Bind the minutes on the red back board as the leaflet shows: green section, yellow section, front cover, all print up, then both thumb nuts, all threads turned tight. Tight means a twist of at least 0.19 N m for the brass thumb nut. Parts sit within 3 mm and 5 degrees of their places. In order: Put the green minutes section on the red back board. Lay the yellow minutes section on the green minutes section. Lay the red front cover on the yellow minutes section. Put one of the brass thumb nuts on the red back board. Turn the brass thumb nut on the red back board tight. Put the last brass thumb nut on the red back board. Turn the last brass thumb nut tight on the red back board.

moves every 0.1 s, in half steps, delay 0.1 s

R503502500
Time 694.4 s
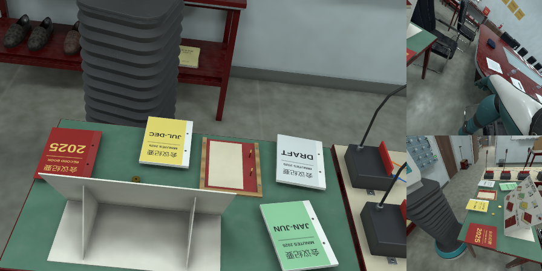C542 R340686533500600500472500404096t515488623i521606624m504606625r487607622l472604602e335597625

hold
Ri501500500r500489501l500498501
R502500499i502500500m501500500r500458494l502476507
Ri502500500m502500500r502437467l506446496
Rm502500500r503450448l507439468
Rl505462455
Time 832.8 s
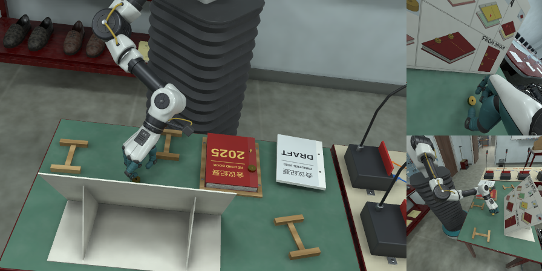C542 R479747474500600500433500425020t517522607i517572608m507543574r490540566l479539560e450677557

hold
hold
hold
hold
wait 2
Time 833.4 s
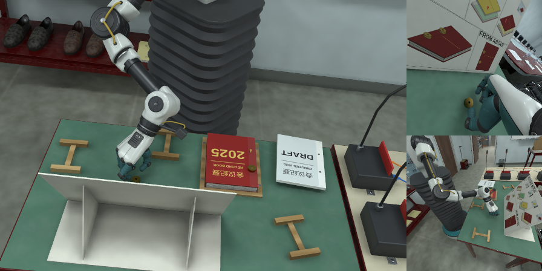C542 R477748473500600500432500426020t517522607i517572608m507543574r490540566l479539560e450677557

R501508502
R501518502
R503526500
R503528500
R501524502
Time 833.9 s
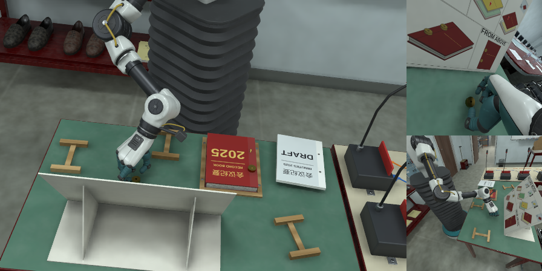C542 R477752473500600500432500426020t517522607i517572608m507543574r490540566l479539560e453681559

R501518502
hold
hold
hold
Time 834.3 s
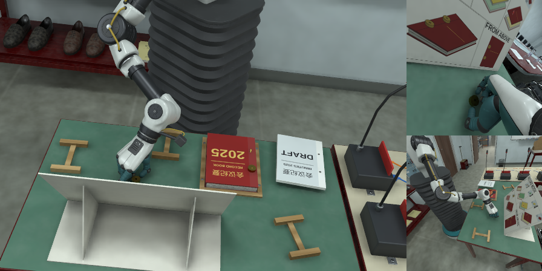C542 R477754473500600500433500426020t517522607i517572607m507543574r490540566l479539560e455683559

Rt500505500i500495501
hold
hold
Ri500495500
Rt500501500i500495500
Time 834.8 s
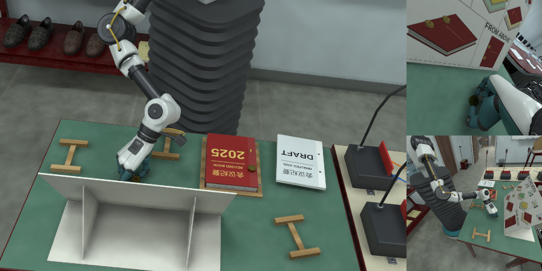C542 R477754473500600500433500426013t517527607i517567608m507543574r490540566l479539560e455683559

Rt501502500i501495500
Rt500499500i500499500
Rt500502499i500498499m500500499r500500498l500500498
Rt500503498i500497498m500500497r500500497l501500497
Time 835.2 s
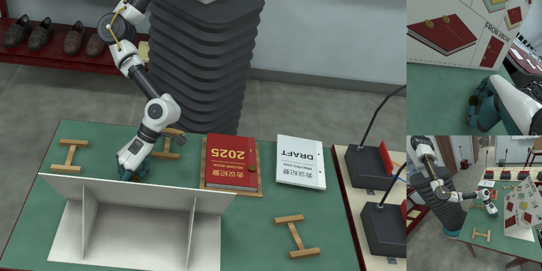C542 R477754473500600500432500426012t517527607i518564608m507543574r490540566l479539559e455683559

Rt501505498i501496498
Rt500503499m500500497r500500497l501501497
Rm500500497r500500497
Rm500500497r500500497l500500498
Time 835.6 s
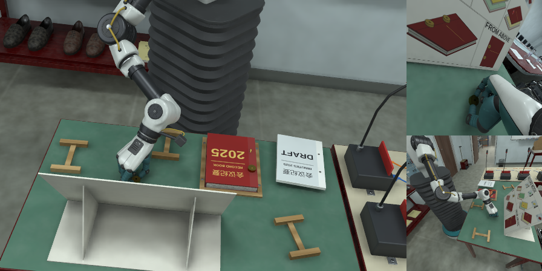C542 R477755473500600500432500426010t518529606i518564607m507543570r490540562l479540556e455683559

Ri500495499m500500497r500500497l500500498
hold
Rm500500497r500501498l500501498
R501498502
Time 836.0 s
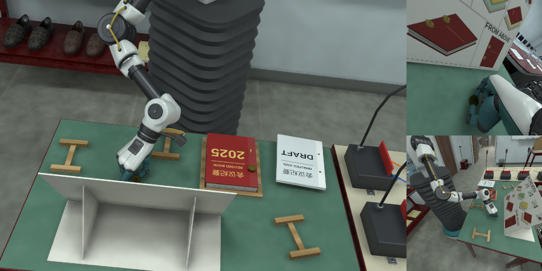C542 R477754473500600500433500426010t517529607i518564608m507543566r490540559l479540553e455683559

R501494502
R501488502m500501499r499501499
R501482502
R501470502
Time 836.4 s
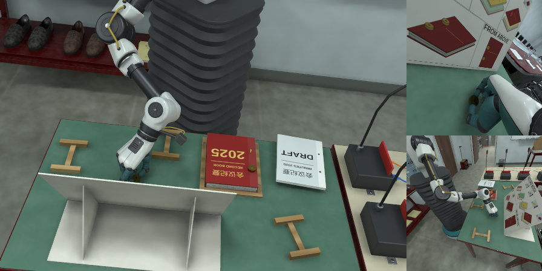C542 R477752474500600500432500426010t517529607i518564608m507544564r490542558l479541553e453681559

R502458499
R503458500
R503466500
R501482502
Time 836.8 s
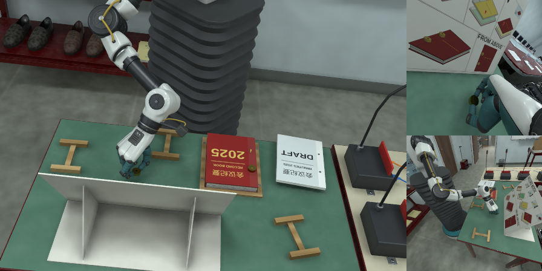C542 R477744473500600500432500426010t517529607i518564608m507544564r490542558l478541552e447674555

hold
hold
B499501501
B495507510
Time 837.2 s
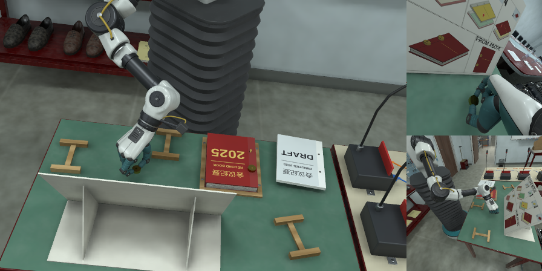C542 R477744473500600500433500426010t517529607i518564608m507544564r490542558l478541552e447673555

B487517524
B479526539
R502496509498500501500 B474532547
B474532546
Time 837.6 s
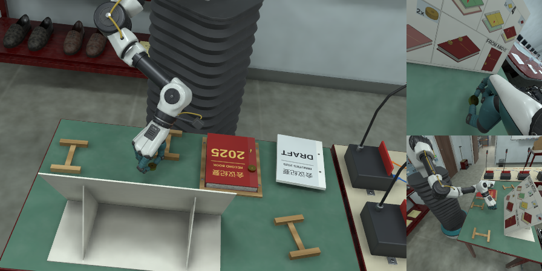C542 R494743481500600500440500420010t517529607i518564608m507544564r490542558l478541552e455673559

B479526538
B488515523
hold
hold
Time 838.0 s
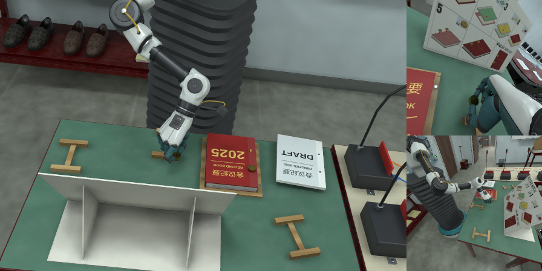C542 R505743489500600500446500416010t517529607i518564608m507544564r490542558l478541552e462673564

hold
hold
hold
hold
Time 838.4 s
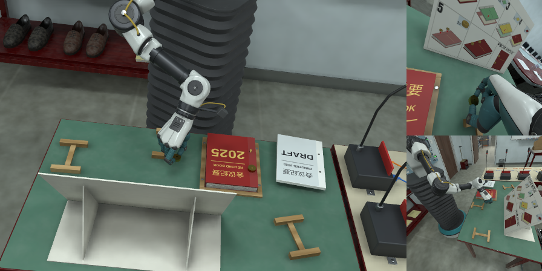C542 R505743488500600500446500416010t517529607i518564608m507544564r490542558l478541552e461673563

hold
hold
R504494505505494503500
R506486508514486507500
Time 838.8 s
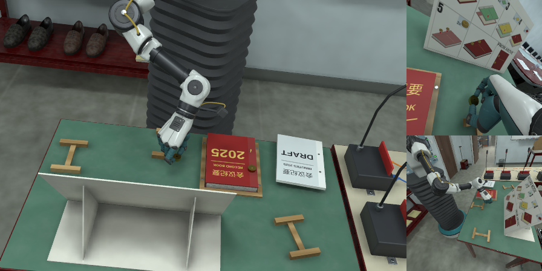C542 R505743489499600501447501415010t517529607i518564608m507544564r490542558l478541552e461672563

R510478512526472512500
R513474515534462516500
R517474520540454516500
R521476522543450514500
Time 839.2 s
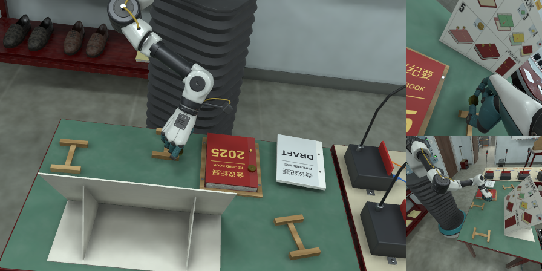C542 R507738492487597521469516406010t517529607i518564608m507544564r490542558l478541552e461665556

R527480522542448509500
R529482522539446506500
R529486522538444502500
R531488521537442500500
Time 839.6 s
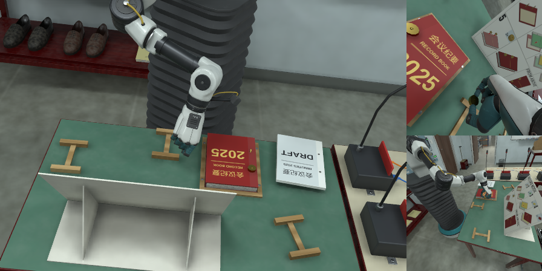C542 R512734497470587539503542409010t517529607i518564608m507544564r490542558l478541552e464663552

R535490520536440496500
R538492520533440493500
R540492516529440488500
R540494516527440485500
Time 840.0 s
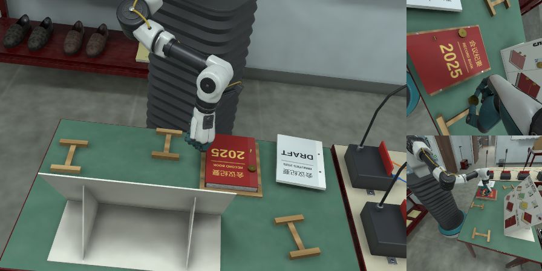C542 R519732501456579543540560431010t517529607i518564608m507544564r490542558l478541552e471668551

R541496515524438482500
R543498514521440482500
R546500511519440479500
R550500510518438475500
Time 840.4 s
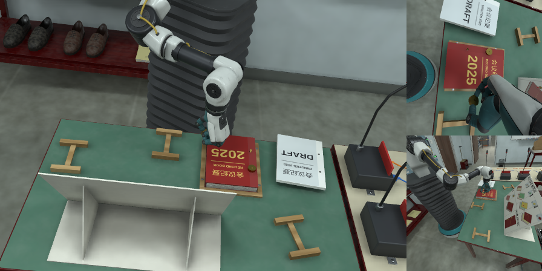C542 R527731503449579535571561466010t517529607i518564608m507544564r490542558l478541552e479673551

R550502510515438471500
R550502510512440471500
R552504509508440469500
R555506506507442468500
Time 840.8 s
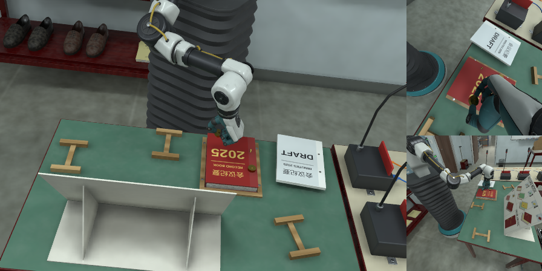C542 R538732504454586521589546506010t517529607i518564608m507544564r490542558l478541552e487676550

R556508505504442465500
R559508505503444463500
R560508507501444460500
R560512507501444460500
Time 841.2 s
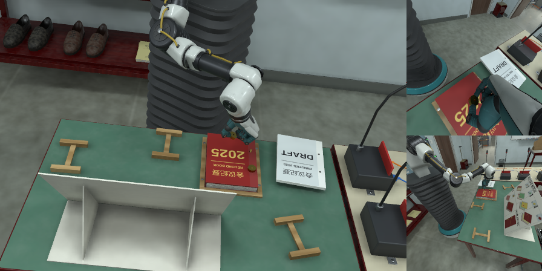C542 R550734505472596508587522543010t517529607i518564608m507544564r490542558l478541552e497679550

R559514505498448460500
R556516505496452461500
R544514505495464470500
R529512504496476480500
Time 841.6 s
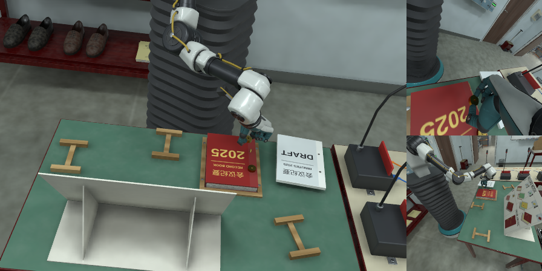C542 R562737505496600501571502570010t517529607i518564608m507544564r490542558l478541552e506680550

R514506501497488490500
R505502503499496496500
hold
hold
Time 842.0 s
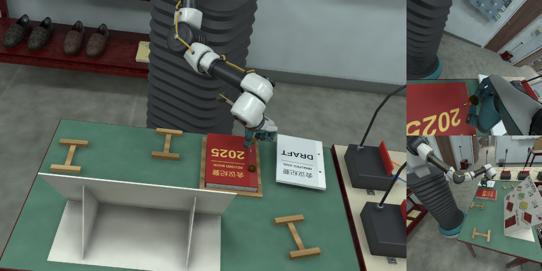C542 R564737505500600500568500574010t517529607i518564608m507544564r490542558l478541552e508680551

R500500500
hold
hold
hold
R500508503t499504498i501493496r500501499
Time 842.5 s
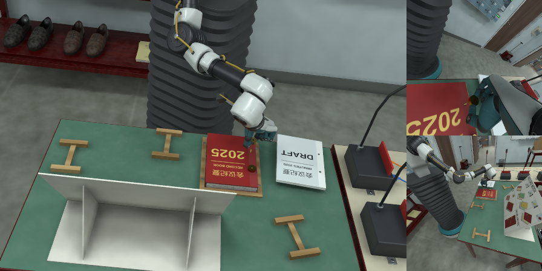C542 R564737505500600500568500574010t517529607i518564608m507544564r490542558l478541552e508680550

R500518503m500501499l500501499
R501528502501500502500r500501498
R501532502t500504498
R503530503m500500499l500500499
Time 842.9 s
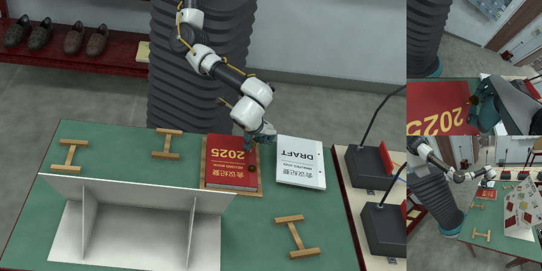C542 R564742505500600501568500574010t517529607i518564608m507545563r490543556l478542551e511681551

R501524502
R501516502
R498512501
R500510503
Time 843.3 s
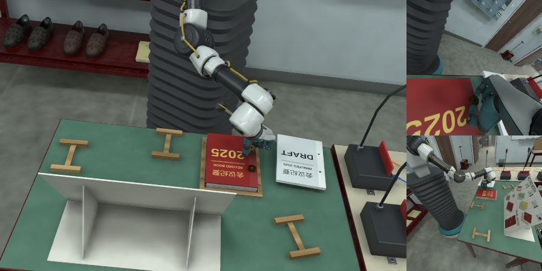C542 R564746505500600501568500574010t517529607i518564608m507545563r490543556l478542551e513681551

R501508502
R501504502
hold
hold
R500502500498526501500
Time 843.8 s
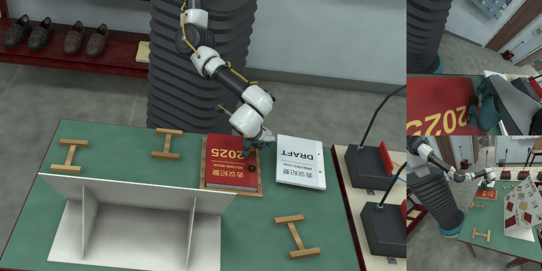C542 R564747505500600500568500574010t517529606i518564607m507545563r490543556l478542551e514681552

R499502498498556501500
R496502498500582500500
R494504500500596500500
R494504500500598500500
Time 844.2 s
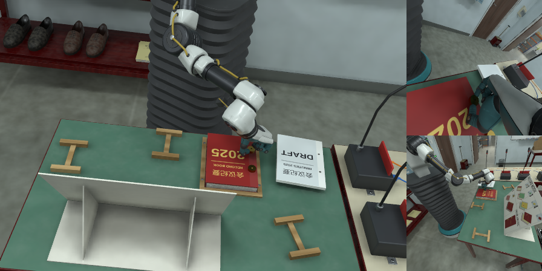C542 R564747504499600500592501540010t517529606i518564607m507545563r490543556l478542551e496684556

R496502501500592500500
R496502501499588498500
R496502501499586498500
R497502503499586498500
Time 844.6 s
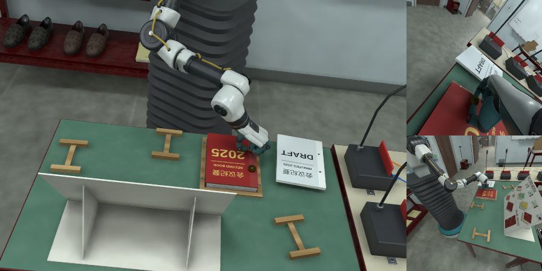C542 R564747504500600501597501477010t517529606i518564607m507545563r490543556l478542551e483688565

R497502503500586500500
R497502503498590501500
R497504503498596501500
R497502505498604501500
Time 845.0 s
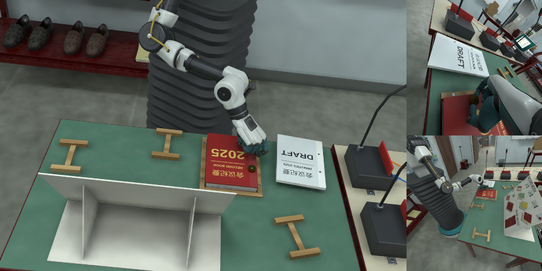C542 R563747505500600501565500424010t517529606i518564607m507545563r490543556l478542551e488696577

R497502505498612501500
R498504504501618502500
R500504506501618502500
R500504506500618503500
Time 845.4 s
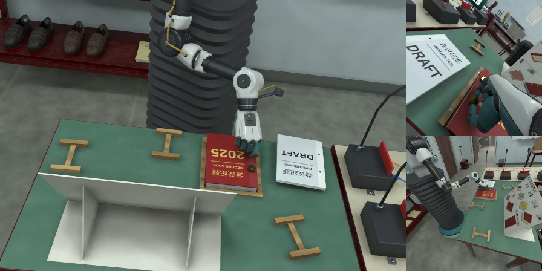C542 R562747505501600501493501400010t517529606i518564607m507545563r490543556l478542551e508702586

R501504507500620503500
R502502506501618502500
R502502506501616502500i501494498
R501502504501602502500t500502499i500497499
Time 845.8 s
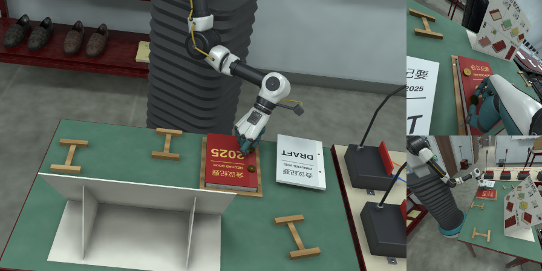C542 R563747506501600500421501439010t517529607i518563607m507545563r490543556l478542551e530697580

R501502504501582502500t500499500i500501500
R500502503500552500500t500497500i500503500
R500502503500522500500t500496500i500504500
hold
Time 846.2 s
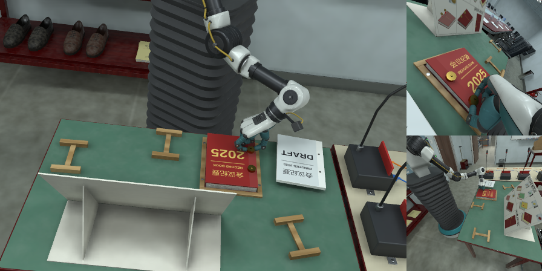C542 R563747507500600499401500484013t517527607i518566607m507545563r490543556l478542551e538690573

Rt500498500
Rm500499504r500498502l500499501
R501500502500488500500i499501500m500498507r500498506l501498505
R500500500500464500500m500498507r500500505l501499504
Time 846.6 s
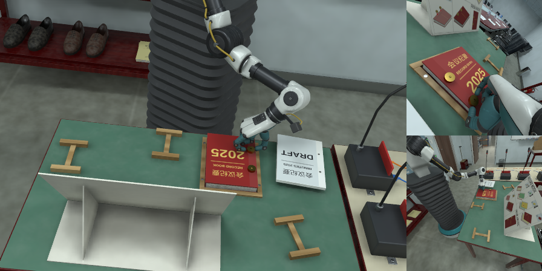C542 R563747507500600500402500482017t517524606i517568607m507544566r490541558l478540552e538691574

R498502501500434500500m500500506r500500503l501498504
R497502500499408498500m499501505r500500502l501498503
R497502500499390498500r500500502
R499500498500384500500r500500502l500500502
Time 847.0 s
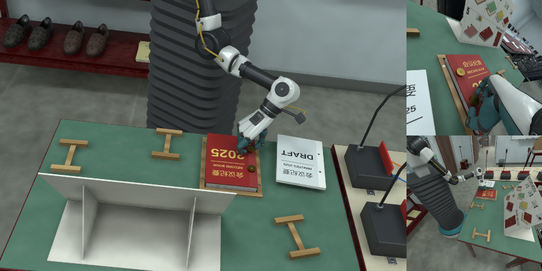C542 R563747506501600500428501431017t517524607i517569607m506544573r490541562l479538557e525699582

R499500498500382500500m500500501r500500502
R500500497499384498500r500500502
R500500497499382498500r500500502l500501501
R502500499499382498500
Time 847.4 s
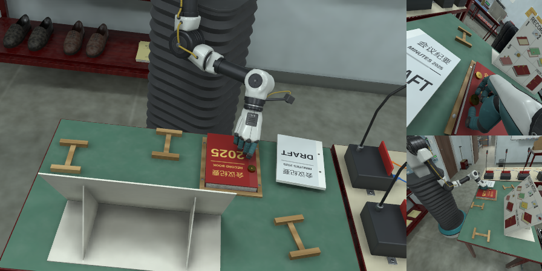C542 R562747505499600501503501400017t517524607i517569607m506544574r490541565l478539559e503702585

R503500500500386497500r500499501
R504500499500392497500
R504500499500400497500
R504500499500406497500
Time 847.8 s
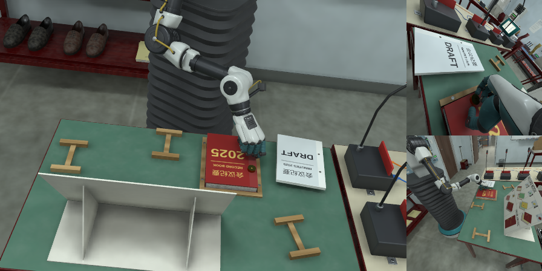C542 R563747505499600500571501430017t517524607i517569607m506544574r490540566l478539559e486695575

R504500499502412499500
R504500499502416499500
R503500500502416499500
R502500499503414500500
